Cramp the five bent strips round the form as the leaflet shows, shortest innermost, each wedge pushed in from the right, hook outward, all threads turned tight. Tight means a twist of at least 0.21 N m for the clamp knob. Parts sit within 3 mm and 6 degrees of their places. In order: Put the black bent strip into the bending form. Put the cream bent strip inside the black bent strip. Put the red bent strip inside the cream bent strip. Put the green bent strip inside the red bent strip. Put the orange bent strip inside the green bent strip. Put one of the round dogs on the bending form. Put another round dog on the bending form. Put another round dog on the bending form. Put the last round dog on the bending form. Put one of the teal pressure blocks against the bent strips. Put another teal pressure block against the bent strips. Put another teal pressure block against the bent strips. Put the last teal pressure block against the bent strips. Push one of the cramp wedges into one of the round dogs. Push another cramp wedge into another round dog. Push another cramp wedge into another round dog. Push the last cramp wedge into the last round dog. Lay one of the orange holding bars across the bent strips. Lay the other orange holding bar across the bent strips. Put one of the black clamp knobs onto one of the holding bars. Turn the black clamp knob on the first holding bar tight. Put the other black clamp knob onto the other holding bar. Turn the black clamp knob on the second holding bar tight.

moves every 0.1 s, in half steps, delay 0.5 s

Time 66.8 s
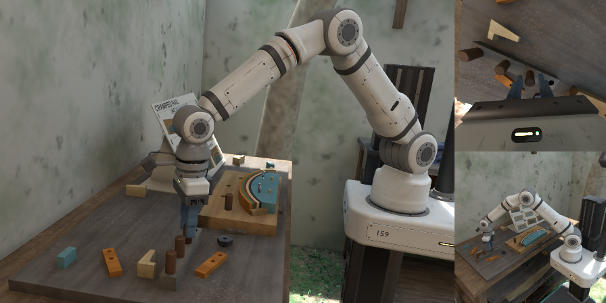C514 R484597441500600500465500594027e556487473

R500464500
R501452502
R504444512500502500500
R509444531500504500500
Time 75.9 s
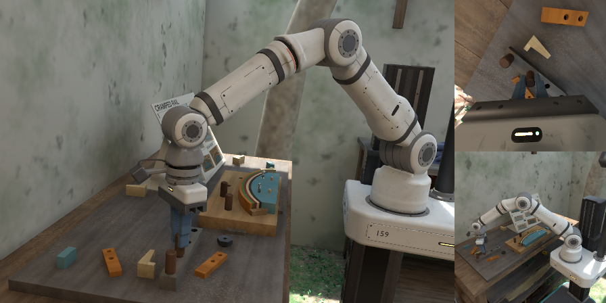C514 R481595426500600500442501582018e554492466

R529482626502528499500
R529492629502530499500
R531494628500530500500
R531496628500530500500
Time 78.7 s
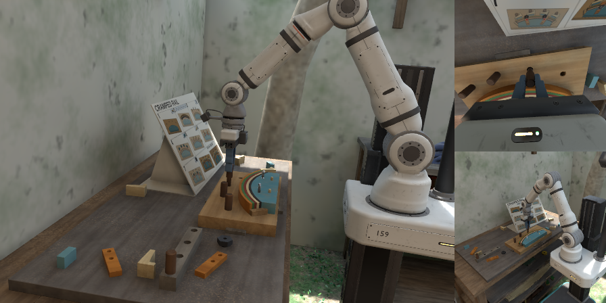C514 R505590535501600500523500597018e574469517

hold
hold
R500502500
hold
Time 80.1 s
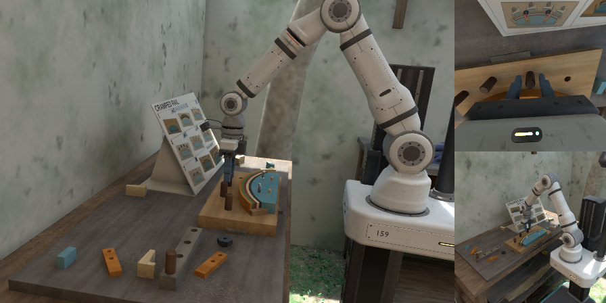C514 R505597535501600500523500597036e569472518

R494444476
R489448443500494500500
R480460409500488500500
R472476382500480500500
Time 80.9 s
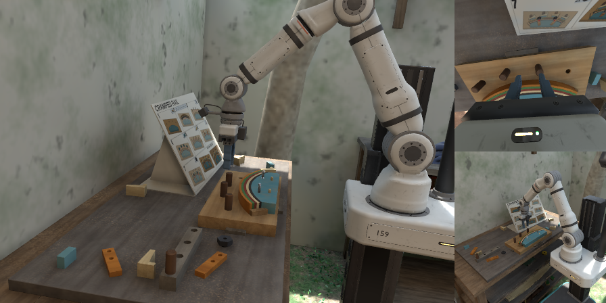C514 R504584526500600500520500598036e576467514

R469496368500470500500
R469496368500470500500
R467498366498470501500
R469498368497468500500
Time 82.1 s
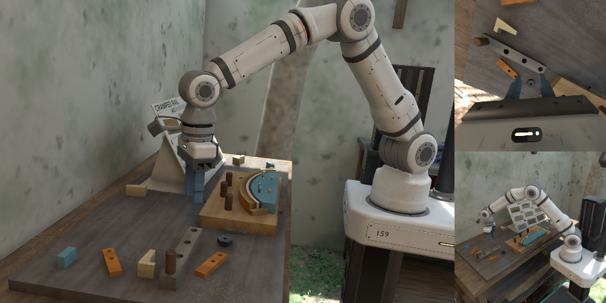C514 R485580442500600501458499591036e563479478

R493528475
R497518492
hold
hold
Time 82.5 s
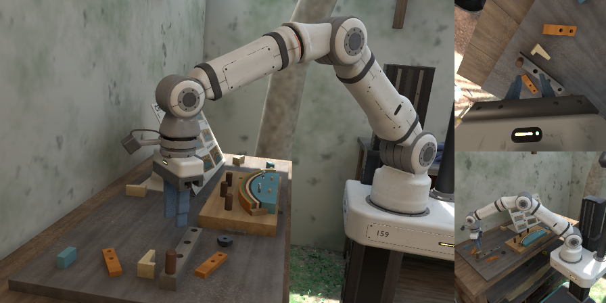C514 R479582417500600500443500582036e556492464

R501498502
hold
hold
R507514500
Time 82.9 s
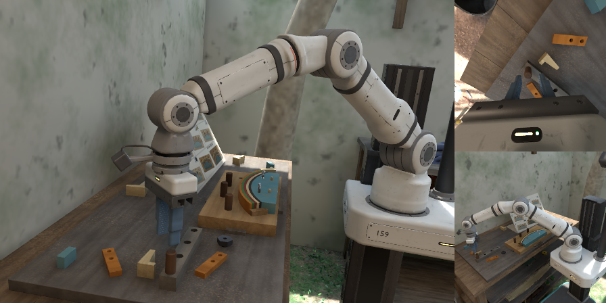C514 R477587411500600500443500582036e553498459

R513532497
R512542496
R506542498
R500534500499500498500
R498524501
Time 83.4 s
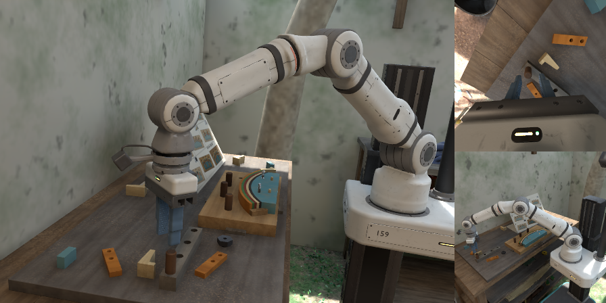C514 R477586412499600500443500582036e553498460

R498512501
hold
hold
hold
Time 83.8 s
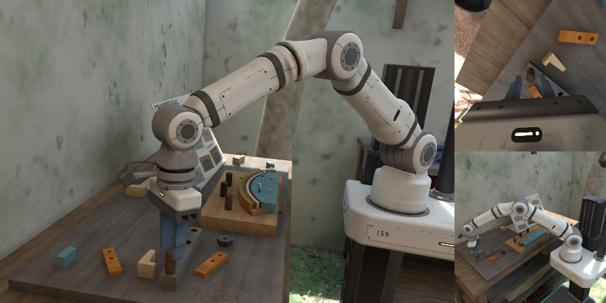C514 R480594411499600500443500582036e553499458

R500500500
R500500500500500500464
hold
hold
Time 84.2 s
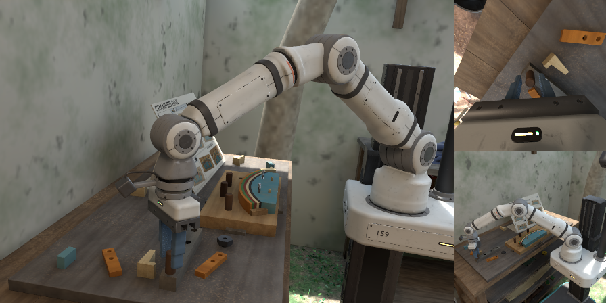C514 R479597411500600499443501582036e552501458

hold
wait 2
R500488500
R500470500
R502444503
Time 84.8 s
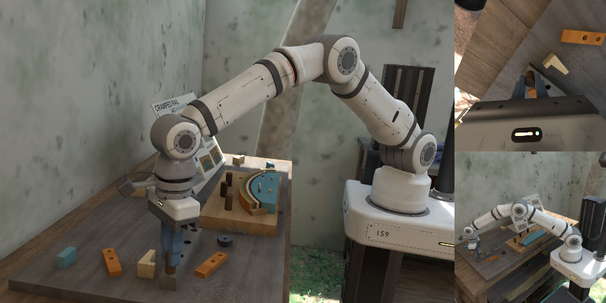C514 R479597411500600499443501582019e552501458

R504424512
R508416534500504500500
R518424562500508500500
R525444592500514500500
R530462611502520499500
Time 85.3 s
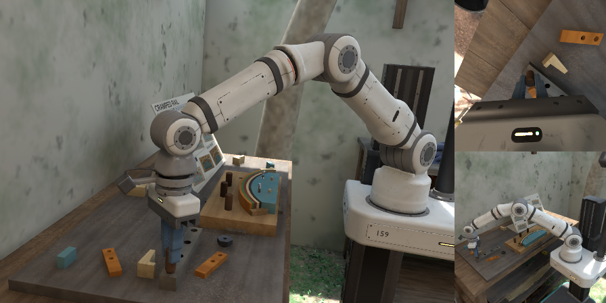C514 R479595411500600499443501582018e552500458

R532478620502524499500
R531488622502524499500
R534492626500526500500
R532494624500526500500
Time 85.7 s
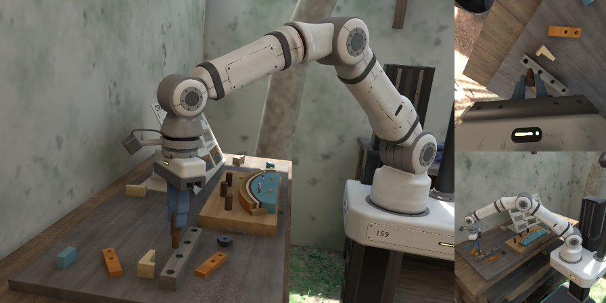C514 R481579418500600499445501583018e558490464

R534496623502526499500
R532498624502526499500
R532498624502526499500
R532496624502526499500
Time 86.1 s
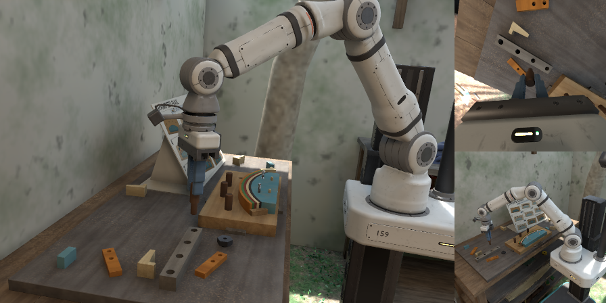C514 R487573442500600499459501591018e566477478

R531498622503526500500
R531498622503526500500
R532498624500526500500
R532498624500526500500
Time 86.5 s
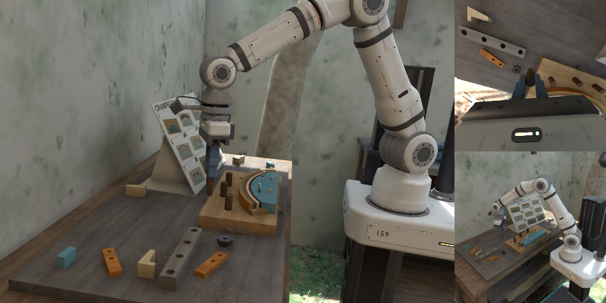C514 R494572469500600499477501597018e574468491

R531500622502524499500
R531502622502524499500
R531504622502526499500
R532506624502526499500
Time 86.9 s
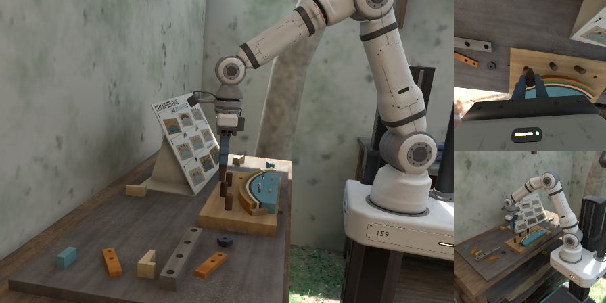C514 R501572495500600500496500600018e581464501

R529514619503522500500
R526528612503518500500
R521544590502514499500
R514558560
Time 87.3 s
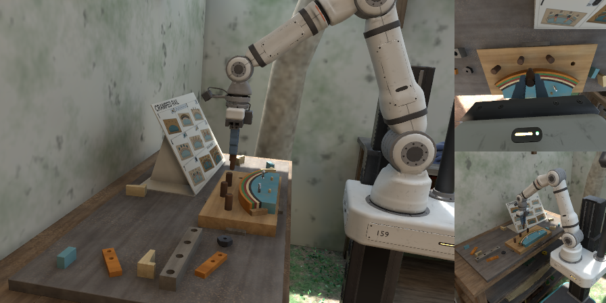C514 R507572522500600499515501599018e586462510

R506558531500502500500
R500544513
R500526503
hold
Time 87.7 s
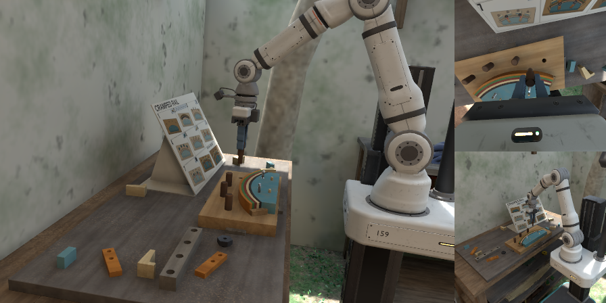C514 R514575547500600500531500595018e586463518

hold
hold
R500500500
R500502500
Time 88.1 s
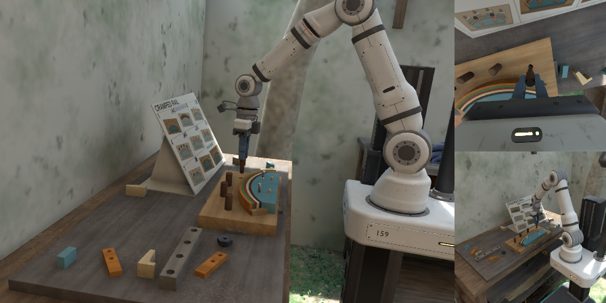C514 R516586556500600499535501594018e581467524

R498510501
R497518502
R497522502
R500522500
R502522499
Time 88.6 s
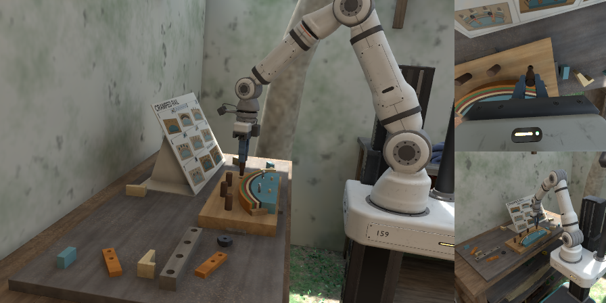C514 R516587556500600500534500594018e580467525

R500520500
R500520500
R500518500
R500510500
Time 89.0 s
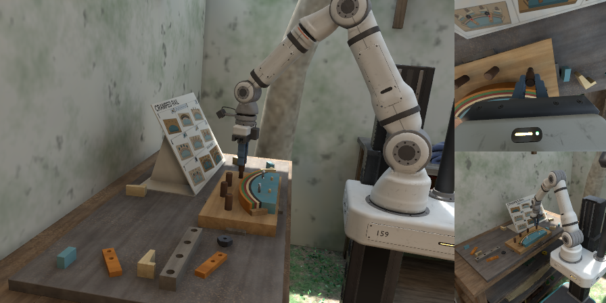C514 R515591556500600500534500594018e578468526

hold
hold
R500502500500500500537
hold
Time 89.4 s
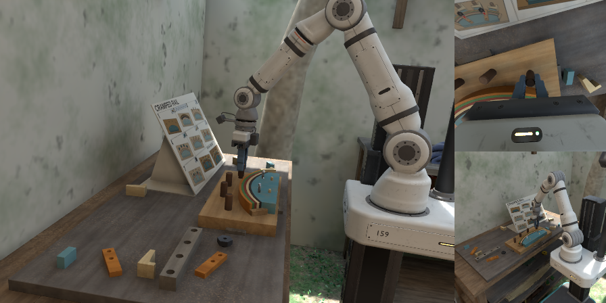C514 R516595556500600500534500594018e575470527

hold
hold
hold
hold
hold
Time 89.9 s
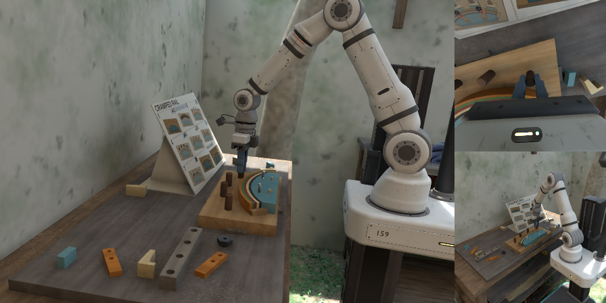C514 R516596556500600500534500594018e575470527

hold
R500492500
R500478500
R501460502500504500500
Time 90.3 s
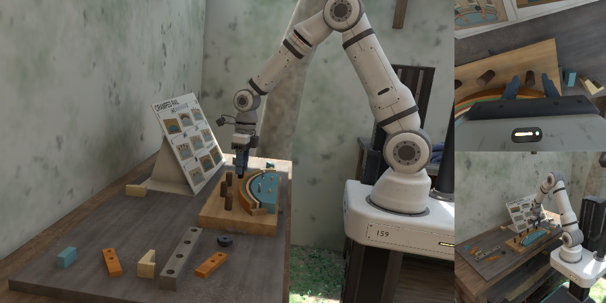C514 R516597556500600500534500594052e575470527

R504446505500510500500
R511446514500528500500
R522462529500552500500
R530480542500572500500
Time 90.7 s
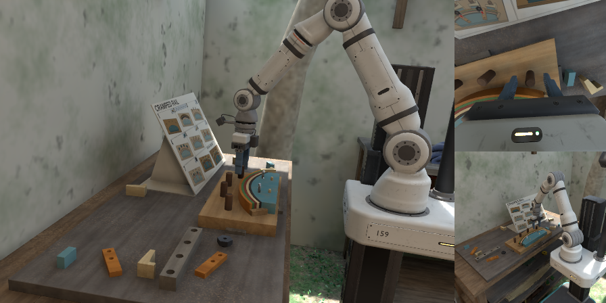C514 R515596556500600500534500594055e575470527

R535496549500582500500
R538504552500584500500
R538508552500586500500
R536512550499586498500
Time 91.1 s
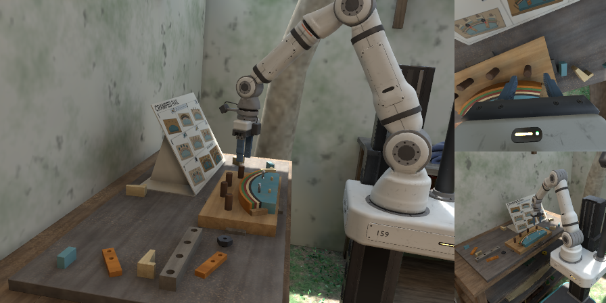C514 R517585558499600500548501588055e581467525

R534518547499584498500
R526532540502582499500
R518550527502578499500
R510554513500560500500
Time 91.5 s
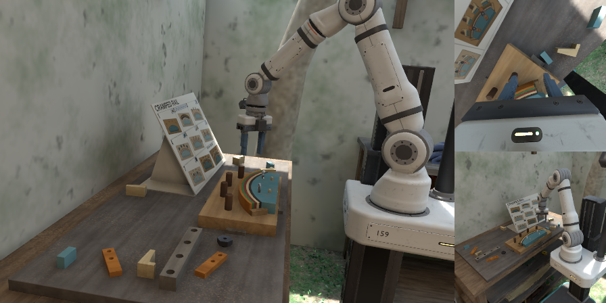C514 R524584569499600500589501546055e585466528

R504544505500532500500
R500526500500512500500
hold
hold
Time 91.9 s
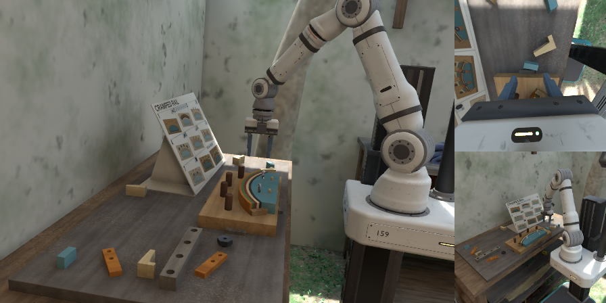C514 R531590578500600500599500486055e585467534

hold
R500500500
R500502500
R500514500
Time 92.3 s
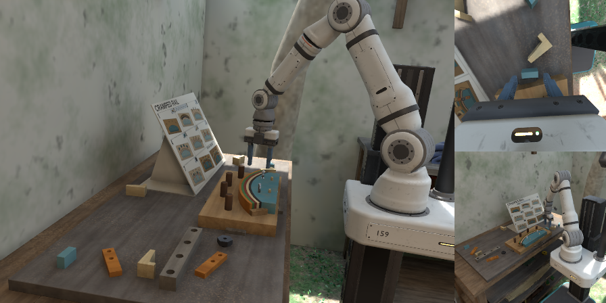C514 R532598579500600499593500464055e582471538

R498526501
R498534501501498502500
R498534501
R500526500
R500520500
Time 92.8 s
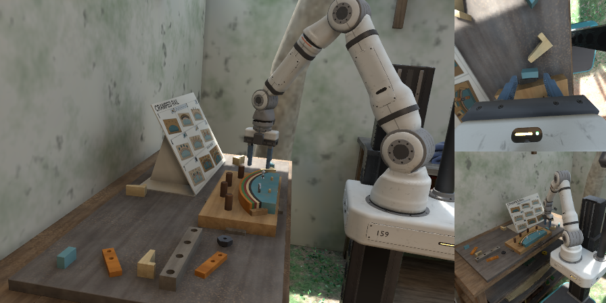C514 R532598579500600499594500465055e581471538

hold
hold
R500500500
hold
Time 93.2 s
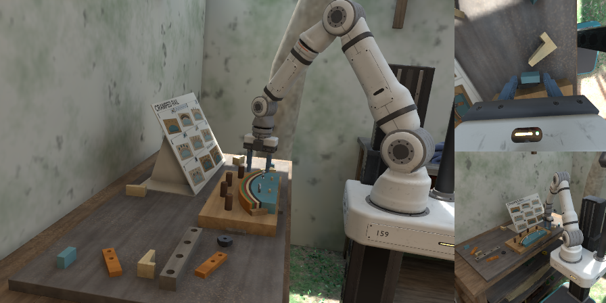C514 R531604579499600500594501466055e578473541

R500500500500500500460
R500500500500500500460
R500500500500500500460
R500500500500500500460
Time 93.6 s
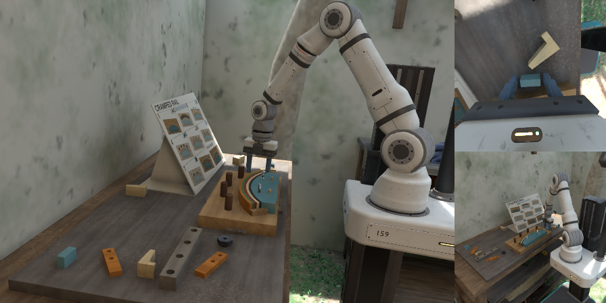C514 R531607580499600500594501466055e577475542

R500498500500500500460
hold
R500496500
R500478500
R499454498500498500500
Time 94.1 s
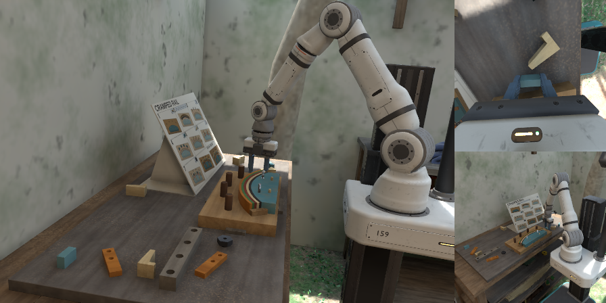C514 R531607580499600500594501466040e577475542

R499428496500480500500
R497416487500458500500
R490426470500438500500
R482446453500426497500
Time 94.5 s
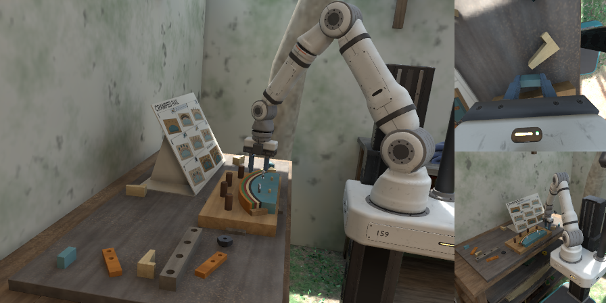C514 R532607580499600500594501466039e577474542

R474468440500416497500
R471480429500412500500
R470488425498412501500
R469496428500416500500
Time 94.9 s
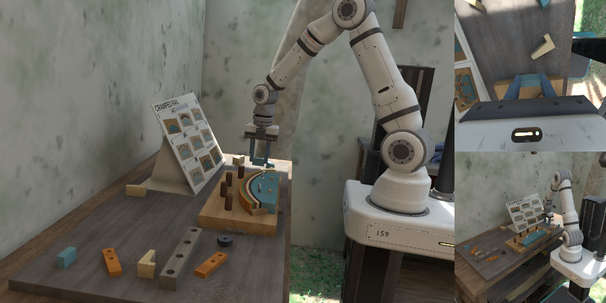C514 R531591578499600500599501486039e584469536

R477520444500430500500
R485540464500448500500
R492546483497472500500
R496538495
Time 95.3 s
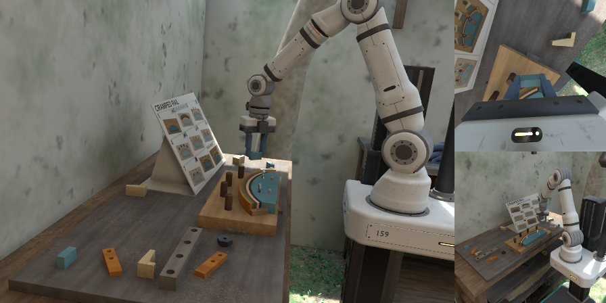C514 R525585564500600500589500546039e586465527

R500520500500498500500
hold
hold
R500500500
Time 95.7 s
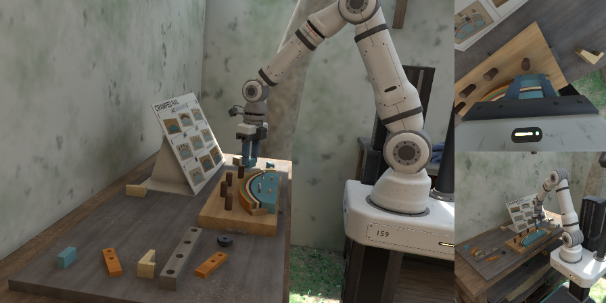C514 R521590554500600500559500581039e583465524

hold
R500506500
R502514499
R502520499
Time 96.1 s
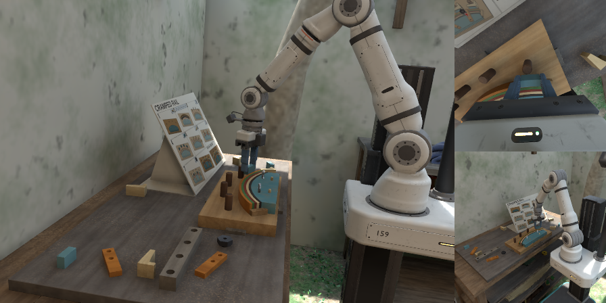C514 R521594554500600500557500582039e580467525

R505522496
R506520495
R506512495
R505504496
hold
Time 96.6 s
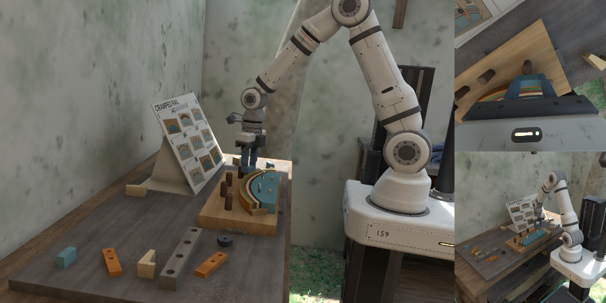C514 R521595554500600500558500582039e579468525

hold
R503500498500502500515
hold
R502500499500500500500
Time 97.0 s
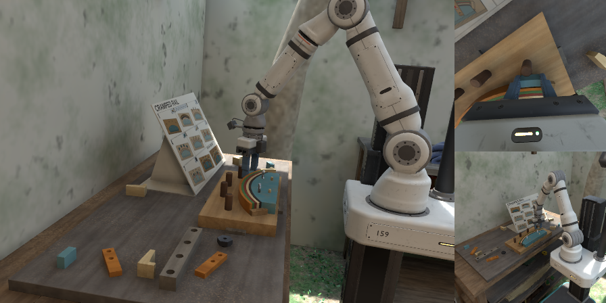C514 R522599553500600500558500582039e577469526

hold
R500492500
R500476500
R501456504500504500500
